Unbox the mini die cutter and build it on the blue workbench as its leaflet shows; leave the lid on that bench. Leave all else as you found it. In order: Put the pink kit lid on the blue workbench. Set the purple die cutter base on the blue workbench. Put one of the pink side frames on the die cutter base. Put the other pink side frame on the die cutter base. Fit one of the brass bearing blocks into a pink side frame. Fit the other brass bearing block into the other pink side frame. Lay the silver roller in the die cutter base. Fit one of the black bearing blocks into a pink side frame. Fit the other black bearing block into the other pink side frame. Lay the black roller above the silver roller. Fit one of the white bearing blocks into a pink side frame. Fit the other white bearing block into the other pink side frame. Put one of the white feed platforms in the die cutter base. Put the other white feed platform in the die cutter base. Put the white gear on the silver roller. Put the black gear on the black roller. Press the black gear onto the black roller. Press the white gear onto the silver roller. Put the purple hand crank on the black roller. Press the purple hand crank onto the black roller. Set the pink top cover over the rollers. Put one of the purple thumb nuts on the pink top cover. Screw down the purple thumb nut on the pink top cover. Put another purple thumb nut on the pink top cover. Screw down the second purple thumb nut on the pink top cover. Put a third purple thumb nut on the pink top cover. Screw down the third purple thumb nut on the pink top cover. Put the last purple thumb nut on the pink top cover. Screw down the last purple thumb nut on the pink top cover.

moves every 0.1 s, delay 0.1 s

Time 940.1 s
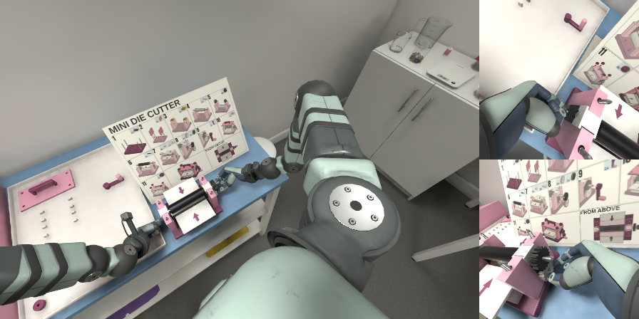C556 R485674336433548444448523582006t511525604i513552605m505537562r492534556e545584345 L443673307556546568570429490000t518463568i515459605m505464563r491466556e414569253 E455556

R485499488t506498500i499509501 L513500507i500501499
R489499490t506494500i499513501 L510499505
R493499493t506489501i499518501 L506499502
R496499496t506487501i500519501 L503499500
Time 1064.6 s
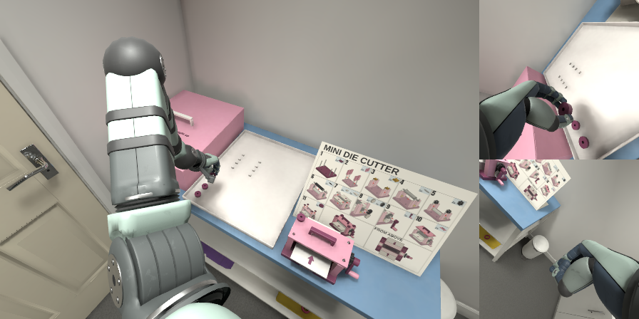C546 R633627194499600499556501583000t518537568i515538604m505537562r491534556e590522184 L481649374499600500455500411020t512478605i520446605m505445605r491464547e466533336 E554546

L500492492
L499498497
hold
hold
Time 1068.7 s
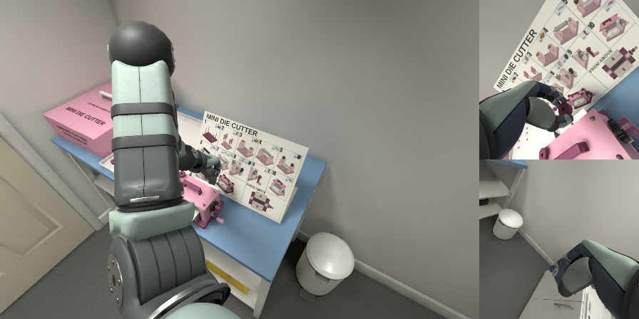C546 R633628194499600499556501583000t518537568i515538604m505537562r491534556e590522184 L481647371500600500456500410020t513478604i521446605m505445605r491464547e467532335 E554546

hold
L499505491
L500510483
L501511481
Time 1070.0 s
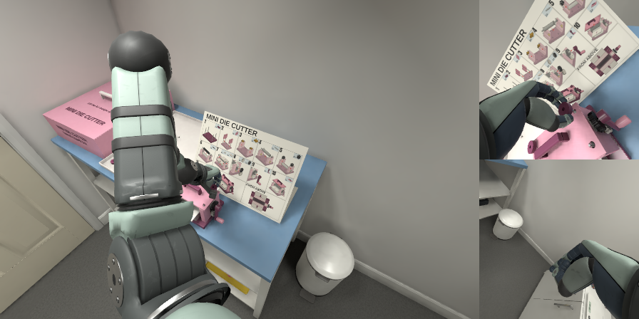C546 R633627194499600499556501583000t518537568i515538604m505537562r491534556e590522184 L482652364500600500454500411020t513478604i521446605m505445605r491464547e464536337 E554546

L500505499500508500500
L499505499500507500500
L499505499500506500500
L499505499500504500500
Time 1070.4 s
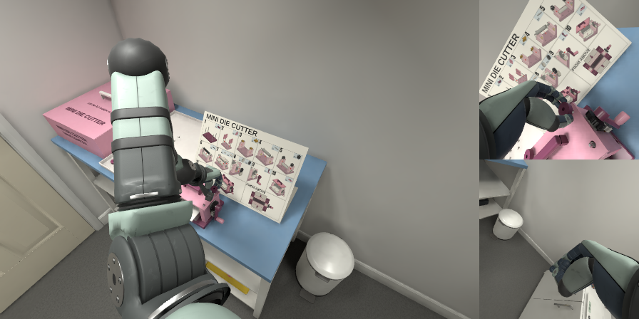C546 R633627194499600499556501583000t518537568i515538604m505537562r491534556e590522183 L482655364500600500445500417020t513478604i521446605m505445605r491464547e462539339 E554546

L500505499
L500505499
L499499499
hold
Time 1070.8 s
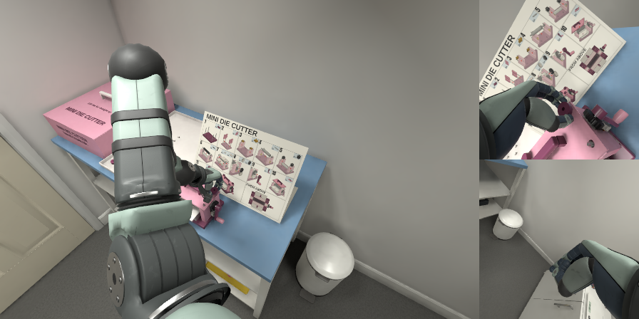C546 R633628195499600499556501583000t518537568i515538604m505537562r491534556e590522184 L482656364500600500443500418020t513478604i521446605m505446605r491464547e462540340 E554546

hold
hold
hold
hold
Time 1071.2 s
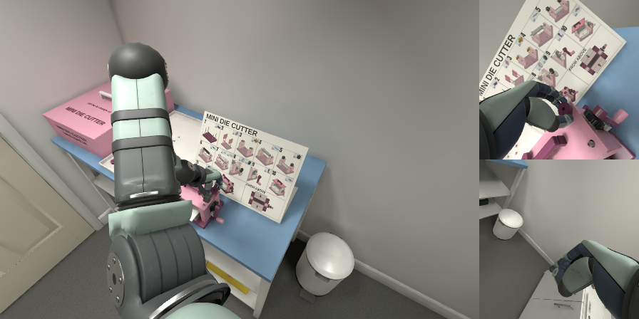C546 R633627194499600499556501583000t518537568i515538604m505537562r491534556e590522183 L482656364499600500443500418020t513478604i521446605m505445605r491464547e462540339 E554546

hold
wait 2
L500500499
hold
hold
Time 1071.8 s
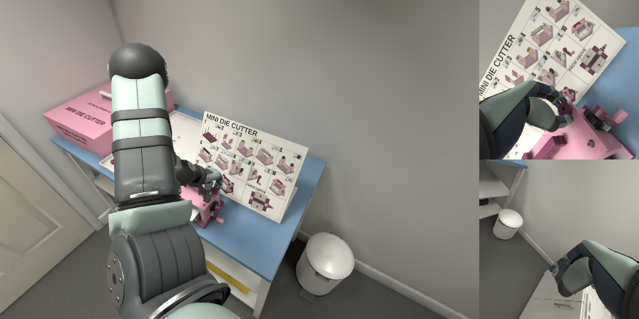C546 R633627194499600499556501583000t518537568i515538604m505537562r491534556e590522184 L482656364499600500443500418020t513478604i521446605m505445605r491464547e462540339 E554546

hold
hold
L499501500
hold
L499500499
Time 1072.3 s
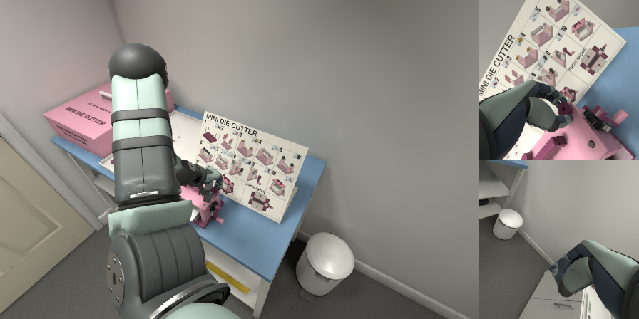C546 R633627195499600499556501583000t518537568i515538604m505537562r491534556e590522184 L482656364500600500443500418020t513478604i521446605m505446605r491464547e462540339 E554546

hold
hold
hold
L499501499
hold
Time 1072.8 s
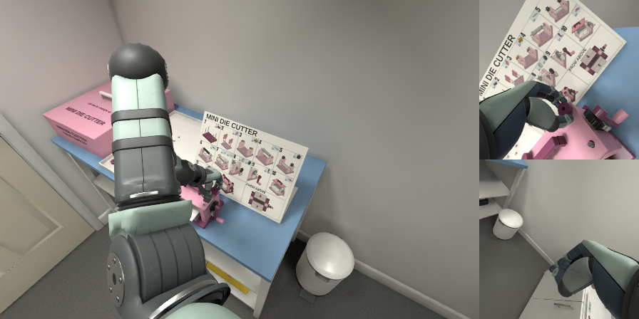C546 R633627194499600499556501583000t518537568i515538604m505537562r491534556e590522184 L482656364500600500443500418020t513478604i521446605m505446605r491464547e462540339 E554546

L499500499
L499499500
hold
L499498500
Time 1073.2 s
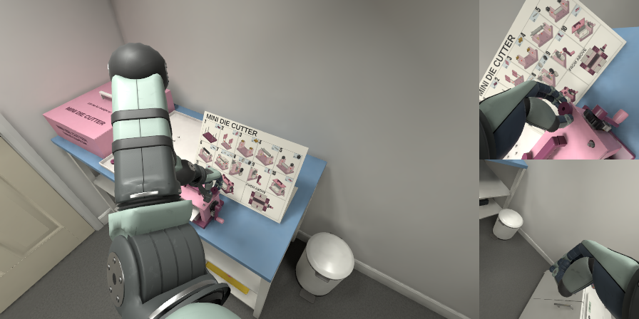C546 R633627194499600499556501583000t518537568i515538604m505537562r491534556e590522184 L482656364499600500443499418020t513478604i521446605m505446605r491464547e462540339 E554546

L500498499t502490498
L501499498t502493499i499505499m499503499
L501501498
L500501499
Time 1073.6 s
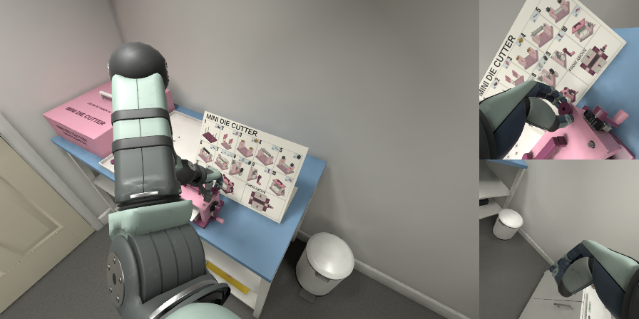C546 R633627194499600499556501583000t518537568i515538604m505537562r491534556e590522184 L482656364499600500443500418020t514478605i521446605m505446605r491464547e462540339 E554546

L499501499t500492498
L499501499
L499501500t500491498
L498501500t500490497i499506498
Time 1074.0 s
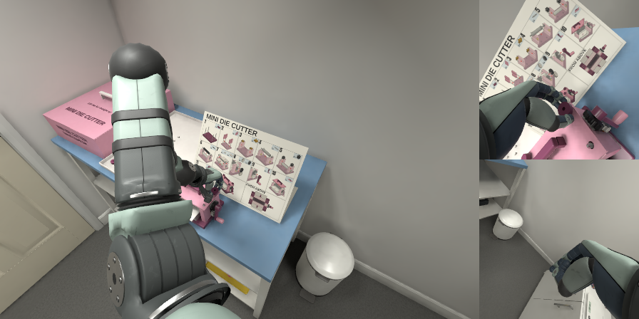C546 R633627195499600499556501583000t518537568i515538604m505537562r491534556e590522184 L482656364500600500443500418020t513478605i521446605m504446605r491464547e462540339 E554546

L498500499t501488497m501503498
L498499499i498507498
Lt500490498i498507498
L499500499t500493499i499505499m500502500
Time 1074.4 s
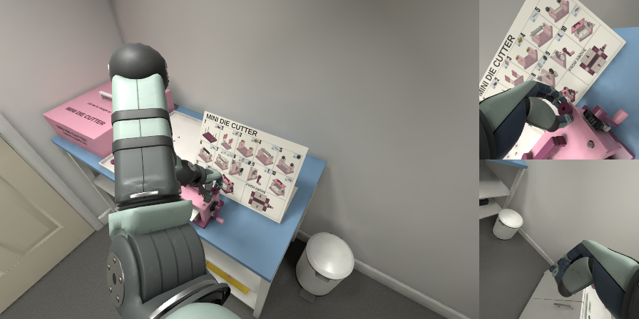C546 R633627194499600499556501583000t518537568i515538604m505537562r491534556e590522183 L482656364499600500443499418020t513478604i520445605m505446604r491464547e462540339 E554546

L499501499
hold
L499502499t501491498i499506499m500503499
L499501499t501490497i499506498m500504498
